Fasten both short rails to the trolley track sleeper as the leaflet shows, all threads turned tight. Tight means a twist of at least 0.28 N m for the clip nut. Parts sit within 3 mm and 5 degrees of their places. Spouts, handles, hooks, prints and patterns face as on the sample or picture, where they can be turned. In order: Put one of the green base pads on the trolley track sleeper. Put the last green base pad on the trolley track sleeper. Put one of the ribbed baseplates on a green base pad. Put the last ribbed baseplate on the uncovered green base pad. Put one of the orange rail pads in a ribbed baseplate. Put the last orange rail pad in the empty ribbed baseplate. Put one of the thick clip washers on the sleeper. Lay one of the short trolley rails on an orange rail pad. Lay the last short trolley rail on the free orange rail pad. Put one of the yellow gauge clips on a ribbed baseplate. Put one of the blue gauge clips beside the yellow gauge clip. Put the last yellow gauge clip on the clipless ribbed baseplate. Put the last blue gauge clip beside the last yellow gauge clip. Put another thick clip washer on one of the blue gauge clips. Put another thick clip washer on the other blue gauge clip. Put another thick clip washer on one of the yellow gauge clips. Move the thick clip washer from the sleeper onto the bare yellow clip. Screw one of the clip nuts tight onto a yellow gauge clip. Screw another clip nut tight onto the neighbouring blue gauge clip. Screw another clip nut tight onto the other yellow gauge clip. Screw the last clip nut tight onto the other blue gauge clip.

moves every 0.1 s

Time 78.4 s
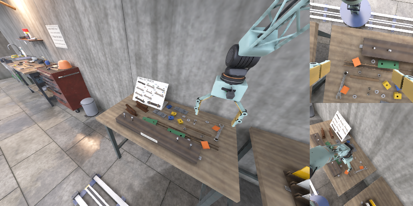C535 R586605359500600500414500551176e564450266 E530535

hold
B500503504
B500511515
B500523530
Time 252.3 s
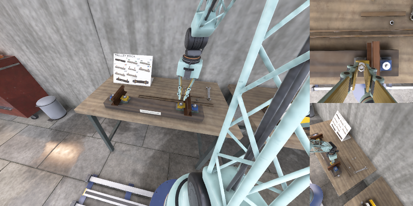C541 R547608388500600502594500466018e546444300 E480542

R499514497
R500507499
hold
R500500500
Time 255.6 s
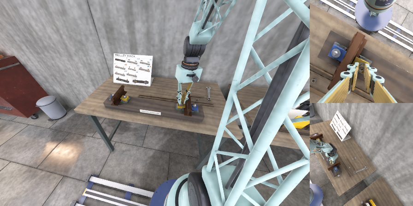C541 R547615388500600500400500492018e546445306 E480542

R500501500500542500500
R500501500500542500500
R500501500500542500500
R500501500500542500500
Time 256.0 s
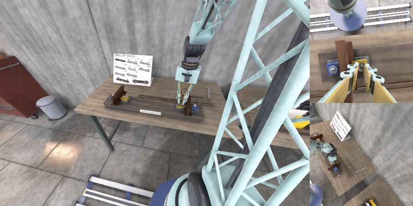C541 R547615388500600500414500551018e546445306 E480542

R500501500500542500500
R500501500500542500500
R500501500500542500500
R500501500500542500500
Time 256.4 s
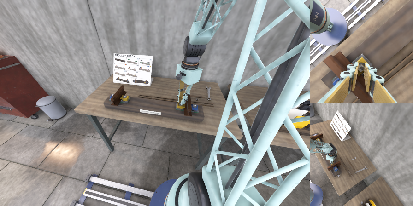C541 R547615388500600500458500591018e546445306 E480542

R500501500500542500500
R500501500500543500500
R500501500500543500500
R500501500500542500500
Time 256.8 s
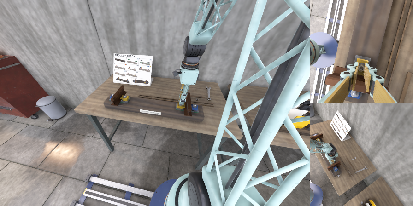C541 R547615388500600500518500598018e546445306 E480542

R500501500500542500500
R500501500500542500500
R500501500500542500500
R500501500500542500500
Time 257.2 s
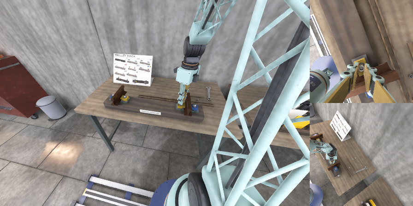C541 R547615387500600500571500570018e546445306 E480542

R500501500500543500500
R500501500500538500500
R500501500500529500500
R500501500500520500500
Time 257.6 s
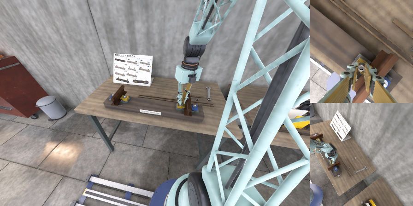C541 R547615387500600500596500529018e546445306 E480542

R500501500500514500510
R500501500500508500505
hold
hold
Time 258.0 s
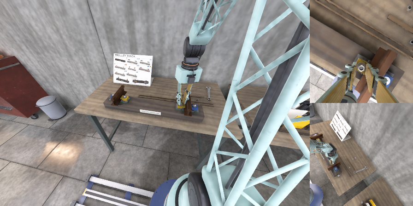C541 R547615387500600500598500519024e546445306 E480542

hold
hold
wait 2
R500496500500486500500
R500493500500471500500
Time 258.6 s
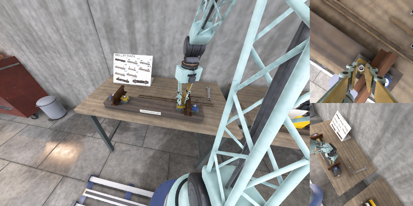C542 R547614387500600500595500532023e546445305 E480542

R500494500500462500500
R500498500500460500500
R500500500500459500500
R500500500500458500500
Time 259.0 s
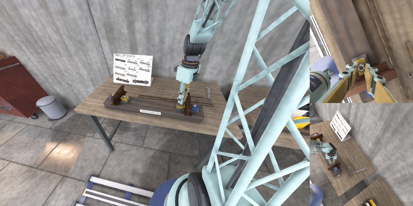C541 R547613388500600500561500579023e546445304 E480542

R500500500500458500500
R500500500499458500500
R500500500500459500500
R500500500500459500500
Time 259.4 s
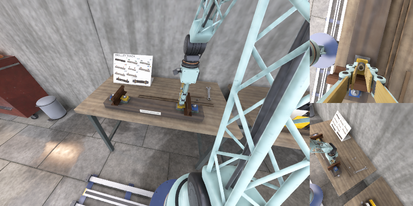C542 R547613388500600500504500600023e546445304 E480542

R500500499500459500500
R500500500500458500500
R500500500500458500500
R500500500500459500500
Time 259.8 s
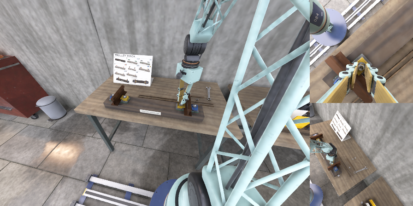C541 R547613388500600500446500584023e546445304 E480542

R500500500500459500500
R500500500500458500500
R500500500500458500500
R500500500500459500500
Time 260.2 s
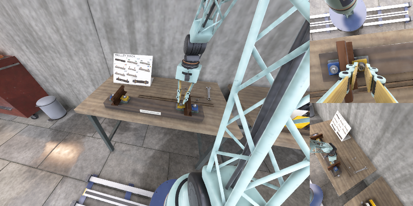C541 R547613388500600500407500538023e546445304 E480542

R500500500500459500500
R500500500500459500500
R500500500500458500500
R500500500500459500500
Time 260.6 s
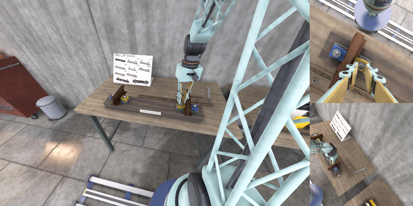C541 R547613387500600500402500478023e546445304 E480542

R500500500500459500500
R500500500500459500500
R500500500500458500500
R500500500500458500500
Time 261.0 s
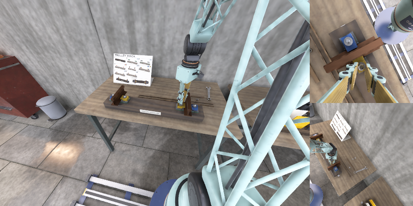C541 R547613388500600500433500426023e546445304 E480542

R500500500500459500500
R500500500501459500500
R500500500501459500500
R500500500500458500500
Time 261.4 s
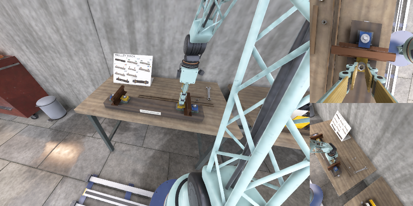C541 R547613388500600500487500401023e546445304 E480542

R500500500500458500500
R500501500500459500500
R500501500500459500500
R500502500500464500500
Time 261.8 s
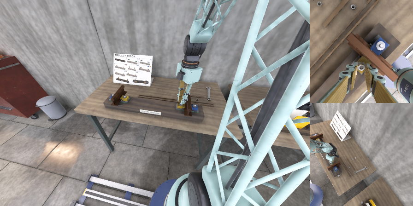C541 R547614388500600500546500411023e546445304 E480542

R500503500500472500500
R500503500500481500500
R500502500500488500485
R500501500500494500500
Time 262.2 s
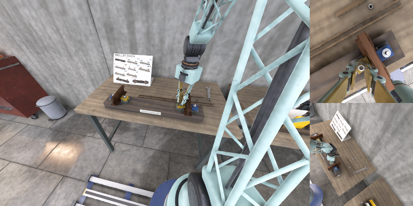C541 R547615387500600500567500426019e546445305 E480542

hold
hold
hold
R500500500500510500500
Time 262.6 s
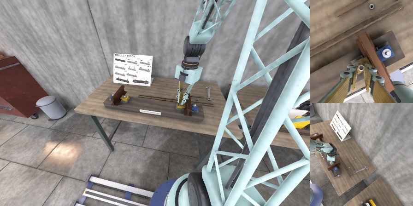C541 R547615387500600500567500425018e546445305 E480542

R500500500500524500500
R500500500500536500500
R500500500500540500500
R500500500500541500500
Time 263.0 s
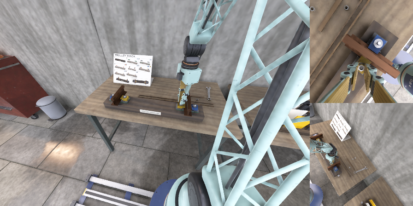C541 R547615387500600500521500402018e546445305 E480542

R500500500500542500500
R500500500500542500500
R500501500500542500500
R500501500500542500500
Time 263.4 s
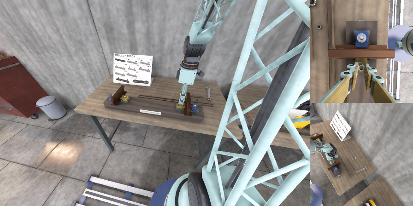C541 R547615388500600500460500408018e546445305 E480542

R500500500500542500500
R500500500500541500500
R500500500500541500500
R500500500500542500500
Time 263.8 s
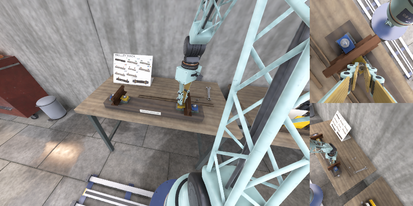C541 R547615388500600500415500448018e546445305 E480542

R500500500500542500500
R500500500500541500500
R500500500500541500500
R500500500500542500500
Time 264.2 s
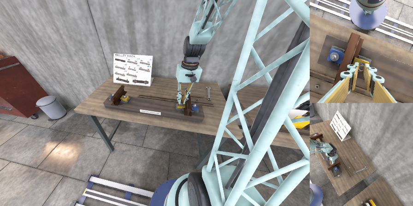C541 R547615388500600500400500506018e546445305 E480542

R500500500500542500500
R500500500500542500500
R500501500500542500500
R500501500500542500500
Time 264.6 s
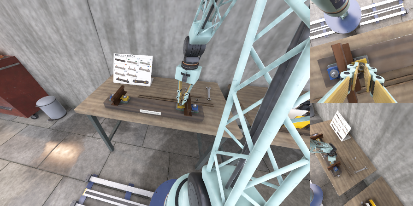C541 R547615388500600500422500563018e546445305 E480542

R500500500500541500500
R500500500500541500500
R500500500500542500500
R500500500500542500500
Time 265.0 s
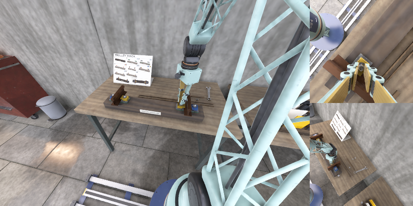C541 R547615388500600500473500596018e546445306 E480542

R500500500500542500500
R499500500500542500500
R499500500500542500500
R500500500500541500500
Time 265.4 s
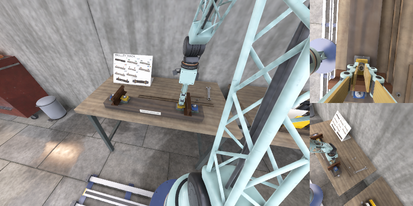C541 R547615388500600500533500594018e546445306 E480542

R500500500500541501500
R500501500500542500500
R499501500500542500500
R499501500500542500500
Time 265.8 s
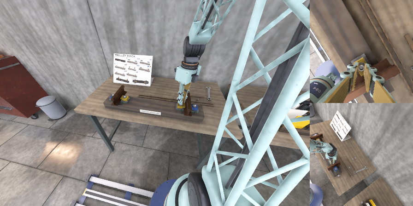C541 R547615387500600500581500558018e546445306 E480542

R500501500501537500500
R500500500501529500500
R500500500500520500500
R500500501500513500510
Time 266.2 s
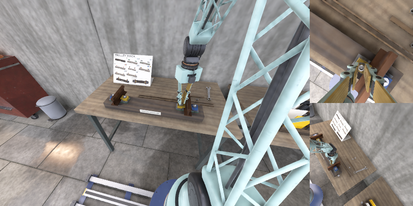C541 R547615387500600500597500523018e546445306 E480542

R500500500500507500505
hold
hold
R500500500
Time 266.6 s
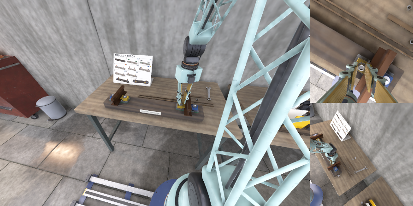C541 R547615387500600500598500519023e546445306 E480542

hold
hold
R500500500500498500500
R500497500500485500500
R500495500500472500500
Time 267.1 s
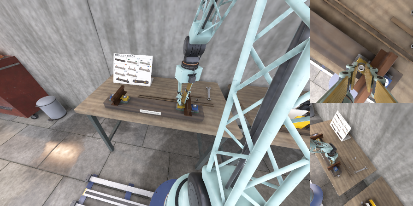C541 R547614387500600500595500533023e546445305 E480542

R500496500500463500500
R500499500500460500500
R500500500500459500500
R500500500500458500500
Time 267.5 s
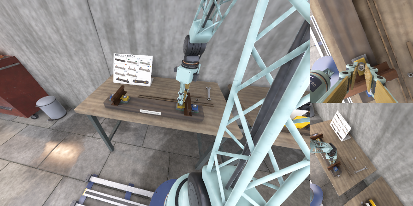C541 R547614388500600500561500579023e546445304 E480542

R500500500500458500500
R500500500500459500500
R500500500500459500500
R500500500500459500500
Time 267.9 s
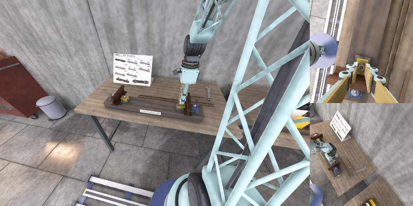C541 R547614388500600500504500600023e546445304 E480542

R500500500500459500500
R500500500500459500500
R500500500500459500500
R500500500500459500500
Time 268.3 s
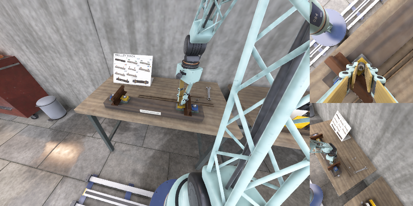C541 R547614388500600500447500585023e546445304 E480542

R500500500500459500500
R500500500500458500500
R500500500500458499500
R500500500500459499500
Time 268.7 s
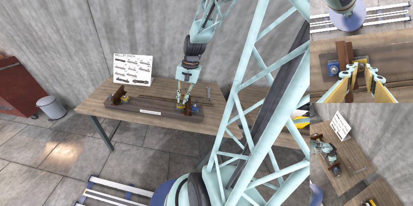C541 R547614388500600500408500539023e546445304 E480542

R500500500500459500500
R500500500500459500500
R500500500500459500500
R500500500500459500500
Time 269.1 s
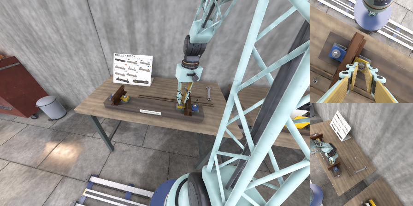C541 R547614388500600500402500479023e546445304 E480542

R500500500500459500500
R500500500500459500500
R500500500500458500500
R500500500500458500500
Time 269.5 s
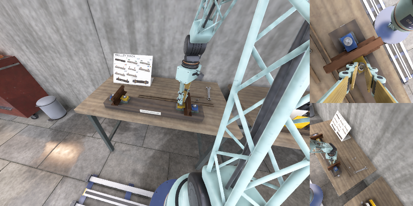C541 R547614388500600500432500427023e546445304 E480542

R500500500500459500500
R500500500500459499500
R500500500500459500500
R500500500500459500500
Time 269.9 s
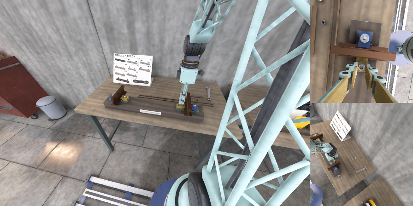C541 R547614388500600500486500401023e546445305 E480542

R501500500500459500500
R500500500500459500500
R500501500500458500500
R500502500500463500500
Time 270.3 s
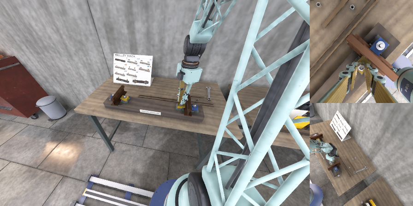C541 R547614388500600500545500411023e546445305 E480542

R500503500500472500500
R500503500500481500500
R500503500500488500485
R500501500500494500500
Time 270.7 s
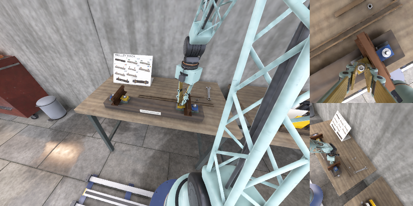C541 R547615388500600500566500425019e546445306 E480542

hold
R500500500
hold
R500500500500510500500
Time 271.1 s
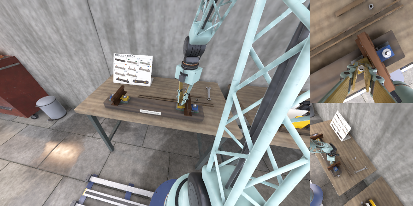C541 R547615388500600500566500424018e546445306 E480542

R500500500500525500500
R500500500500536500500
R500500500500540500500
R500500500500541500500
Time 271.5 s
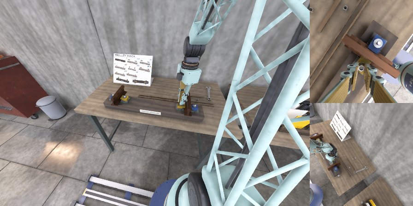C541 R547615388500600500519500402018e546445306 E480542

R500500500500542500500
R500500500500542500500
R500500500500541500500
R500500500500541500500
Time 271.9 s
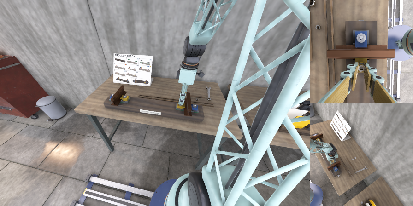C541 R547615388500600500459500409018e546445306 E480542

R500500500500541500500
R500500500500542500500
R500500500500542500500
R500500500500542500500
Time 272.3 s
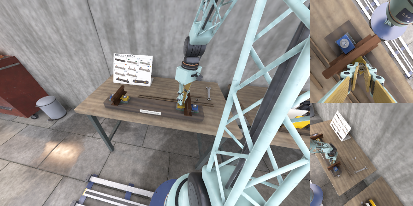C541 R547615388500600500414500449018e546445306 E480542

R500500500500541500500
R500500500500541500500
R500500500500541500500
R500500500500542500500
